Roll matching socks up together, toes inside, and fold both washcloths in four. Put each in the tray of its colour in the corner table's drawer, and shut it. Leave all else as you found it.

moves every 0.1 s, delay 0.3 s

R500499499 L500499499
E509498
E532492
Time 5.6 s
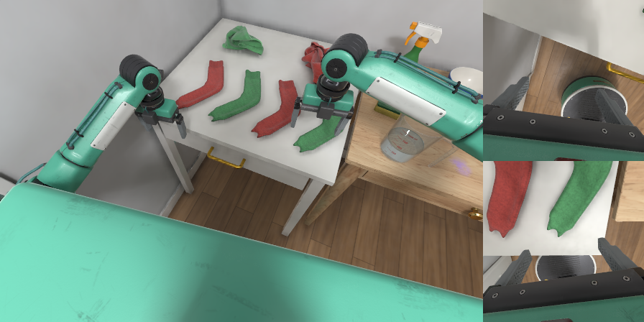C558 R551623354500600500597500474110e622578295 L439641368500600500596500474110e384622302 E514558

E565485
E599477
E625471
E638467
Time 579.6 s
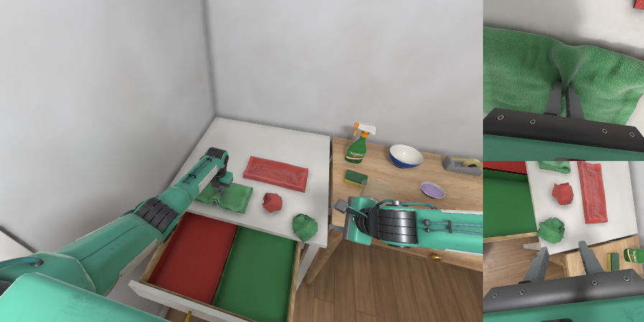C544 R568647344479578559525446580050e645555266 L475703412500600500594500466009e444623327 E516544

L499481498
L499478498
L499477499
L499477499499501500500
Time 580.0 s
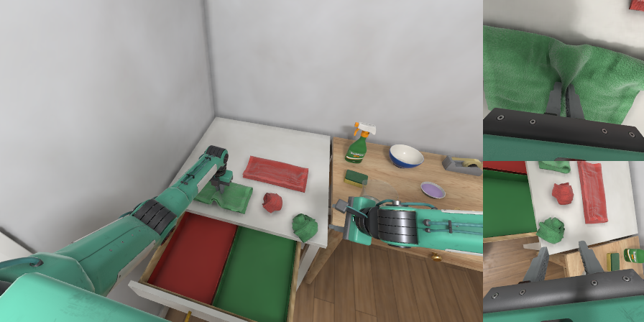C544 R568647343479578559525446581050e645555265 L475700411500600500594500466009e442625326 E516544

L499477499
L500477499500500500500
L500477499
L499477499
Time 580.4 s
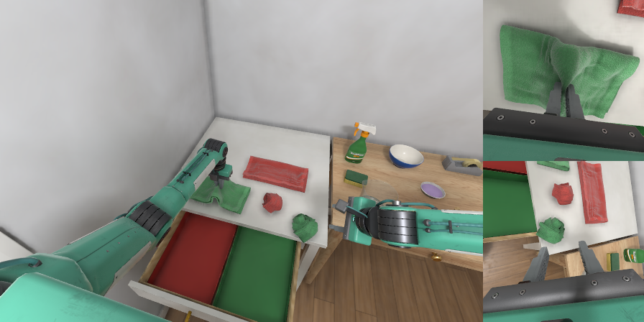C544 R568647343479578559525446580050e645555265 L475691411500600500594500466009e439625325 E516544

L499477498
L500477497
L500478494
L500478491
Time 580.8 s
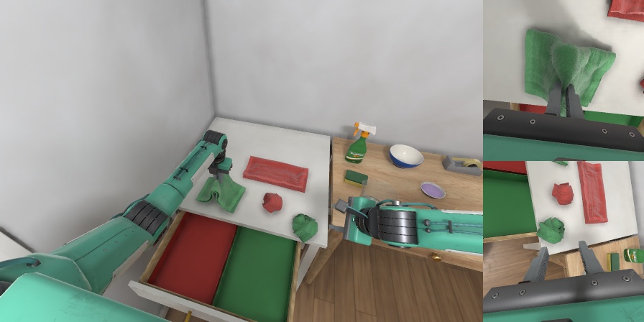C544 R568647343479578559525446580050e645555265 L475681411500600500594500466009e437625326 E516544

L500479490
L500480490
L500483491
L501485492
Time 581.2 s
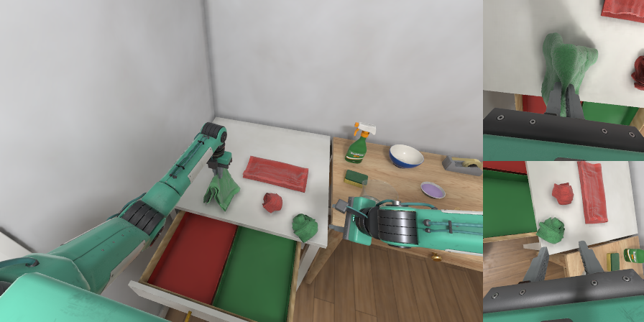C544 R568647343479578559525446581050e645555265 L475672409500600500594500466009e435625325 E516544

L501488494
L500492496
L499495497
hold
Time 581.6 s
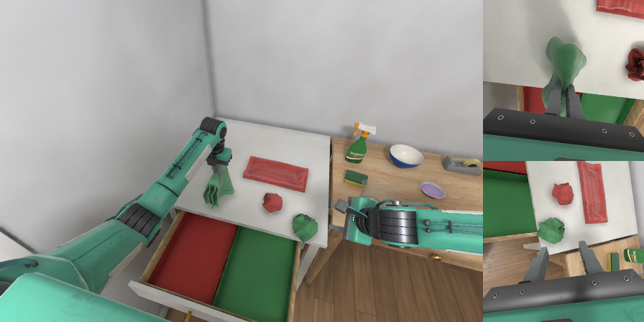C544 R568647343479578559525446580050e645555265 L476665406500600500594500466009e433626324 E516544

hold
hold
hold
hold
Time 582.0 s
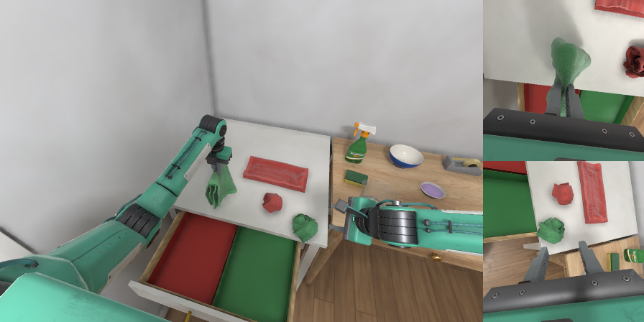C544 R568647343479578559525446580050e645555265 L476663405500600500594500466009e433626324 E516544

L500498499
hold
hold
hold
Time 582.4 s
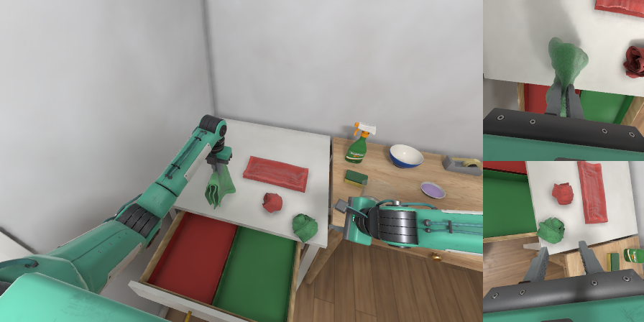C544 R568647343479578559525446580050e645555265 L476663405500600500594500466009e433626324 E516544

hold
hold
hold
hold
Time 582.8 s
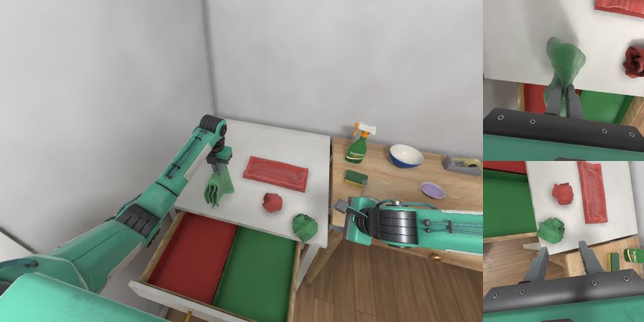C544 R568647343479578559525446580050e645555265 L476662405500600500594500466009e433626324 E516544

hold
hold
hold
hold
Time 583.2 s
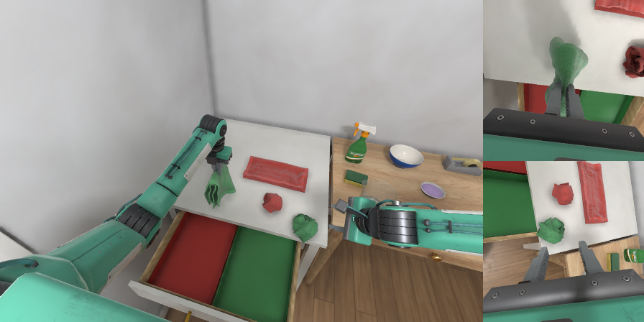C544 R568647343479578559525446580050e645555265 L476662405500600500594500466009e433626324 E516544

hold
hold
hold
hold
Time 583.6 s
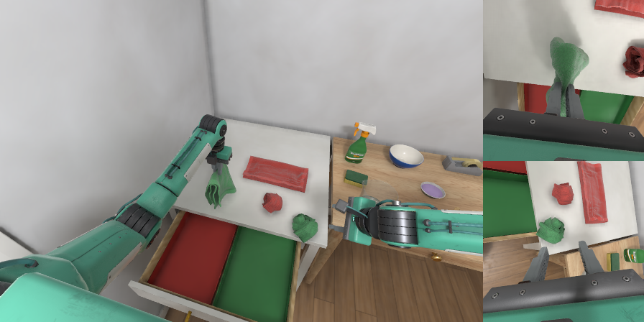C544 R568647343479578559525446580050e645555265 L476662405500600500594500466009e433626324 E516544

hold
hold
hold
hold
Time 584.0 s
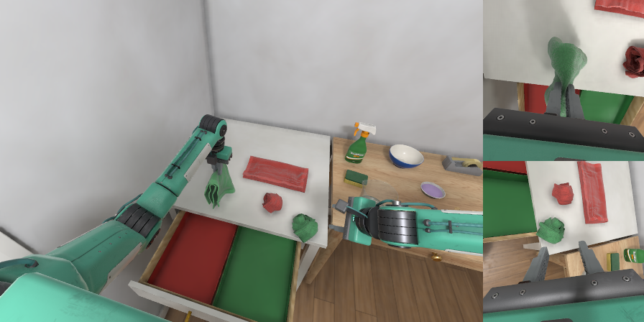C544 R568647343479578559525446580050e645555265 L476663405500600500594500466009e433626324 E516544

hold
hold
hold
hold
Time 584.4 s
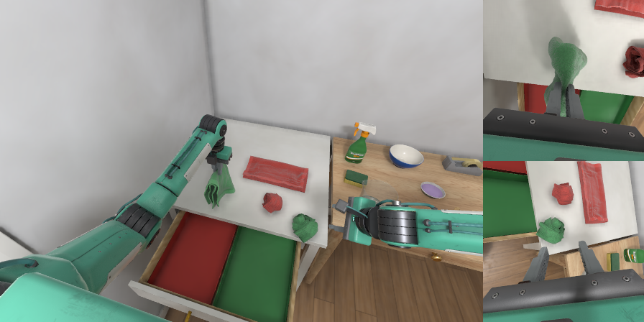C544 R568647343479578559525446580050e645555265 L476663405500600500594500466009e433626324 E516544

hold
hold
hold
hold
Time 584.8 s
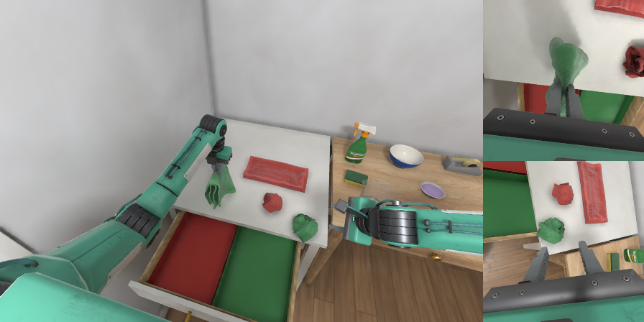C544 R568647343479578559525446580050e645555265 L476662405500600500594500466009e433626324 E516544

hold
hold
hold
hold
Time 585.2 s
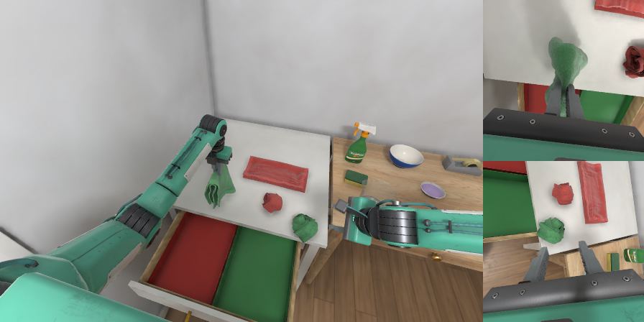C544 R568647343479578559525446580050e645555265 L476662405500600500594500466009e433626324 E516544

hold
hold
hold
hold
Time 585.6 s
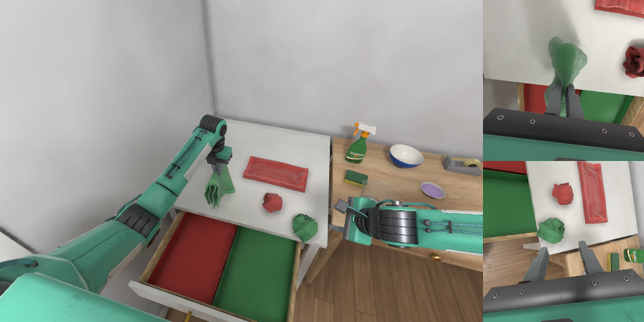C544 R568647343479578559525446580050e645555265 L476663405500600500594500466009e433626324 E516544

hold
hold
hold
hold
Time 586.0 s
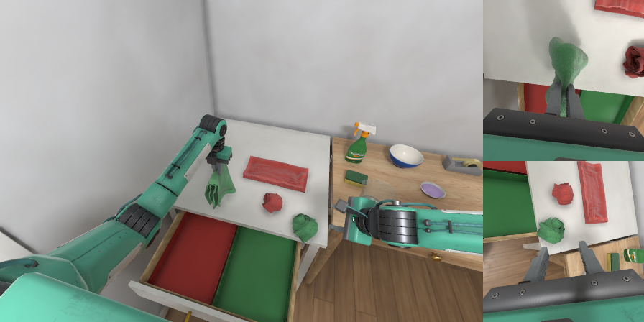C544 R568647343479578559525446580050e645555265 L476663405500600500594500466009e433626324 E516544

hold
hold
hold
hold
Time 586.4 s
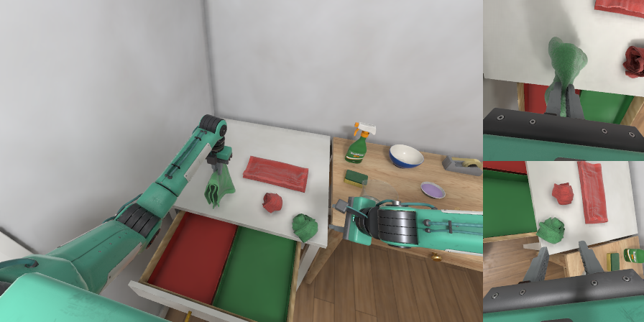C544 R568647343479578559525446580050e645555265 L476663405500600500594500466009e433626324 E516544

hold
hold
hold
hold
L501500494
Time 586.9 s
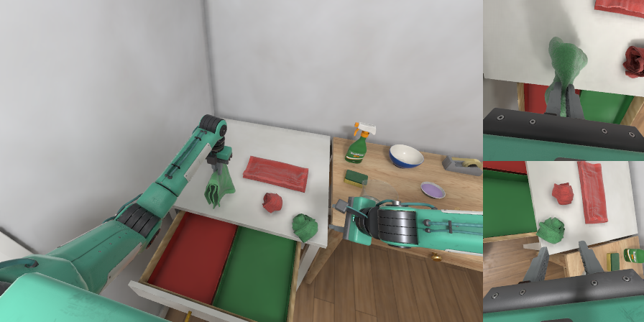C544 R568647343479578559525446580050e645555265 L476663405500600500594500466009e433626324 E516544

L503500489499500499500
L505501483499500498500
L507502479499499497500
L510503473499499497500
L511503468499499497500
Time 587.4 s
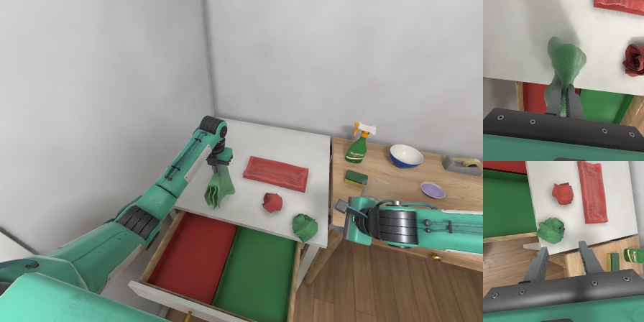C544 R568647343479578559525446581050e645555265 L477663403500600499594499466009e433627323 E516544

L512504466499499496500
L512504467498498496500
L512504467498498496500
L512504467499499496500
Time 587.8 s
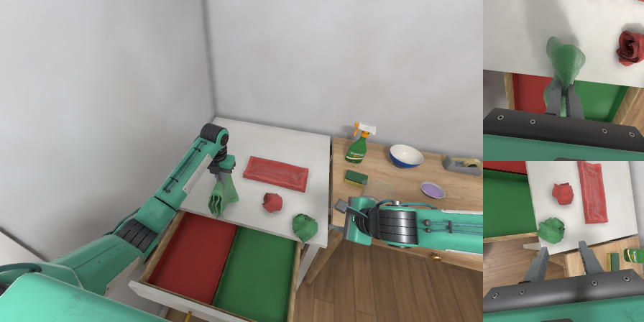C544 R568647343479578559525446581050e645555265 L480664392504600498594495467009e431633316 E516544

L514504468499499496500
L516505469498499496500
L518506471498499496500
L521507472499500496500
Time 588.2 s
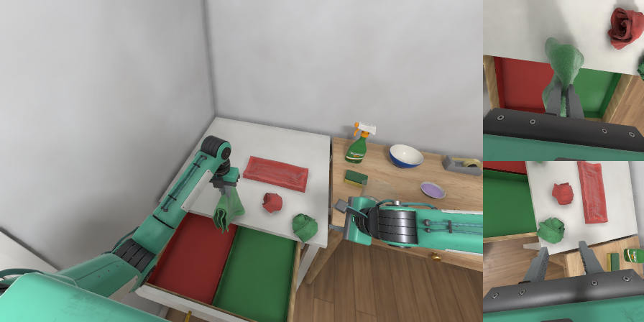C544 R568647343479578559525446580050e645555266 L485666378510599497595489469009e431640306 E516544

L523507474499500495500
L523508475498500495500
L523508475498500496500
L523508475499500496500
